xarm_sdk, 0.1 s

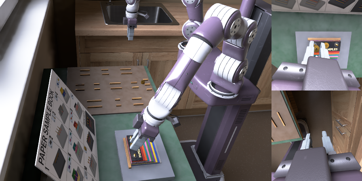R 344 -417 942, 0 1 -100, 0 -100 -1, 32. L 464 383 916, 35 -6 -94, -17 -98 0, 18. Base. Camera 622 941 1555, -20 -79 -59, -98 19 8
right.set_servo_cartesian([344.3, -417.1, 942.0, -179.6, 0.2, -0.1])
right.set_gripper_position(285)
left.set_servo_cartesian([463.7, 383.4, 915.6, 179.8, -20.6, -9.9])
left.set_gripper_position(166)
base.move(0.0, 0.0, 0.0)

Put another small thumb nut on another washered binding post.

right.set_servo_cartesian([344.5, -417.3, 941.8, -179.6, 0.2, -0.1])
left.set_servo_cartesian([463.6, 387.7, 910.2, 180.2, -20.4, -9.9])
left.set_gripper_position(0)
base.move(0.2, 0.0, 0.0)
